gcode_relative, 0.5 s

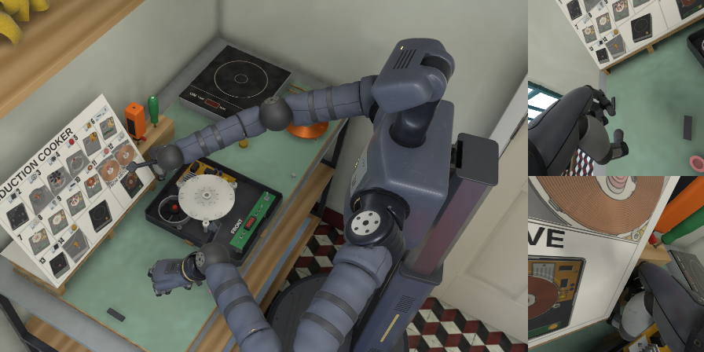R 684 -85 845, 1 -1 -100, 58 -81 2, 0, tips 18 35 106, 19 54 108, 6 43 69, -10 40 61, -21 40 56. L 490 311 963, 0 0 -100, -100 -7 0, 14, tips 18 -26 107, 17 -67 108, 6 -44 74, -10 -40 66, -21 -39 59. Base. Camera 210 910 2253, 9 -61 -79, -96 -25 8

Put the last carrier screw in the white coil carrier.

T1 G91 G1 X-1.1 Y-0.4 Z11.7 A0.0 B0.0 C0.0 S0.5
T1 M100 (middle) 0.1 0.1 -2.8
T1 M100 (ring) 0.1 0.6 -2.6
T1 M100 (little) -0.6 1.1 -2.9
T2 G91 G1 X0.0 Y0.0 Z0.0 A0.0 B0.0 C0.0 S14.0
